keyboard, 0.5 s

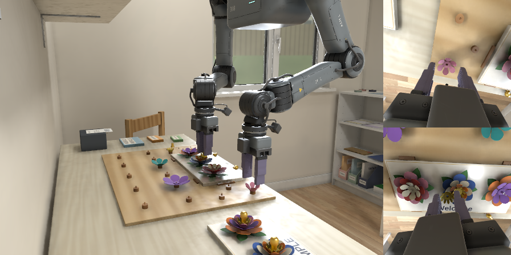R 41 301 1071, 0 100 0, -55 0 83, 29. L 171 321 863, 0 100 0, -41 0 91, 50. Base. Camera 381, 0 20 98, 100 1 0

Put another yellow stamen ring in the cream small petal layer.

R> d25 f1 s73 q4 x1
